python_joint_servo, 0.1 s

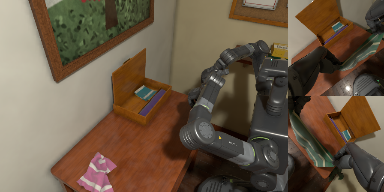R joints 151 58 -108 126 103 -82 48, 385 -209 233, -13 -15 -98, 95 27 -17, 0, tips 15 40 125, 20 51 126, 4 49 125, -13 47 122, -28 49 110. L joints 132 29 -85 116 99 -81 83, 384 1 248, -20 -14 -97, -96 21 17, 0, tips 14 -38 126, 22 -50 126, 5 -49 126, -12 -47 122, -28 -49 109. Torso joints 183. Camera 237 894 982, 37 -69 -62, -88 -47 0
right.servo_j([2.636, 1.008, -1.886, 2.205, 1.793, -1.436, 0.841])
right.gripper.move(0.000)
right.move_thumb(0.015, 0.040, 0.125)
right.move_index(0.020, 0.051, 0.126)
right.move_middle(0.004, 0.049, 0.125)
right.move_ring(-0.013, 0.047, 0.122)
right.move_little(-0.028, 0.049, 0.110)
left.servo_j([2.298, 0.507, -1.490, 2.025, 1.731, -1.412, 1.441])
left.gripper.move(0.000)
left.move_thumb(0.014, -0.038, 0.126)
left.move_index(0.022, -0.050, 0.126)
left.move_middle(0.005, -0.049, 0.126)
left.move_ring(-0.012, -0.047, 0.122)
left.move_little(-0.028, -0.049, 0.109)
torso.move(0.183)

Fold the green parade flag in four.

right.servo_j([2.606, 1.018, -1.899, 2.227, 1.733, -1.399, 0.859])
right.move_thumb(0.017, 0.061, 0.117)
right.move_index(0.020, 0.039, 0.121)
right.move_middle(0.004, 0.045, 0.123)
left.servo_j([2.268, 0.516, -1.512, 2.065, 1.669, -1.380, 1.468])
left.move_thumb(0.016, -0.061, 0.117)
left.move_index(0.020, -0.038, 0.121)
left.move_middle(0.005, -0.043, 0.123)
